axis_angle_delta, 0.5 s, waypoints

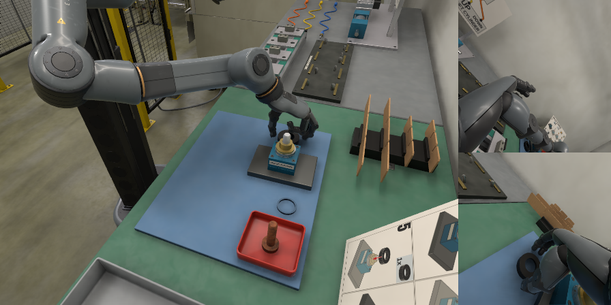R 531 -272 900, 0 0 -100, 100 6 0, 64, tips 17 7 124, 27 87 125, 6 87 125, -13 41 67. L 423 214 1154, 4 -99 16, -100 -4 0, 96, tips 17 13 122, 29 -106 124, 6 -107 125, -18 -107 121. Base. Camera 445 -858 1379, -9 72 -69, 99 10 -3

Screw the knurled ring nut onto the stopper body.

right position: 0.0 0.0 -1.4; rotation: 0.85 -0.30 -0.43 0.5; gripper: 6.0; thumb: 0.0 0.3 0.0; index: 0.0 -0.2 0.0; middle: 0.0 -0.3 0.0; ring: 0.0 0.0 0.0
left position: 0.0 0.0 0.0
base: 0.0 0.0 0.0
